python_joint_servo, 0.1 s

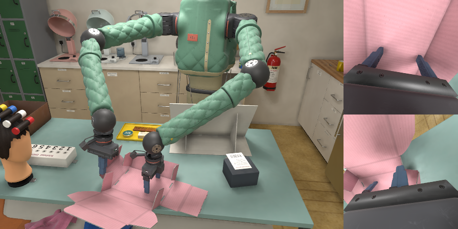R joints 89 25 -116 66 90 -59 50, 1005 -195 1006, 19 -5 -98, -11 -99 3, 0. L joints 79 12 -111 65 93 -61 -44, 898 -32 895, -1 -7 -100, -99 11 0, 90. Torso joints 894. Base. Camera 1652 297 1638, -85 -27 -45, -30 95 0
right.servo_j([1.559, 0.437, -2.032, 1.156, 1.562, -1.026, 0.879])
right.gripper.move(0.000)
left.servo_j([1.381, 0.218, -1.941, 1.128, 1.615, -1.064, -0.760])
left.gripper.move(0.090)
torso.move(0.894)
base.move(0.000, 0.000, 0.000)

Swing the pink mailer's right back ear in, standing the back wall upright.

right.servo_j([1.536, 0.435, -2.030, 1.145, 1.547, -1.011, 0.881])
left.servo_j([1.374, 0.217, -1.942, 1.124, 1.612, -1.055, -0.762])
